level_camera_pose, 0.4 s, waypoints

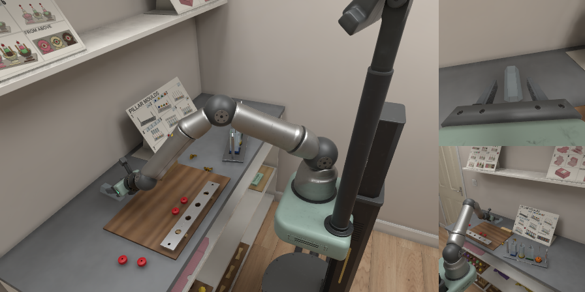R -451 775 878, -73 50 46, 53 0 84, 64. Camera 1671, -3 57 82, 100 5 0
R387694469427550546553500584064

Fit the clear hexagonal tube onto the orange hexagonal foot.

R387707470427550546554500584064
